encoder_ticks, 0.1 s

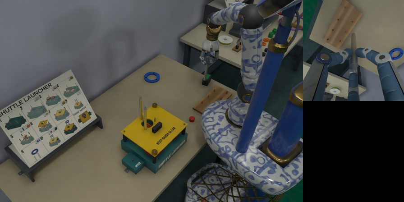R joints -28 9 -49 121 9 53 -41, 400 -103 1061, 1 0 -100, 96 28 1, 8, tips 0 -11 146, 11 6 146, -12 7 146. Torso joints 586. Base. Camera -418 936 2022, 56 -44 -70, -62 -78 0
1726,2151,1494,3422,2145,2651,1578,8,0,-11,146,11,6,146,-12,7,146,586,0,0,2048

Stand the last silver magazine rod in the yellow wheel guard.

1634,2099,1533,3452,2092,2657,1741,0,0,1,140,-4,-2,137,3,-2,137,586,0,0,2048
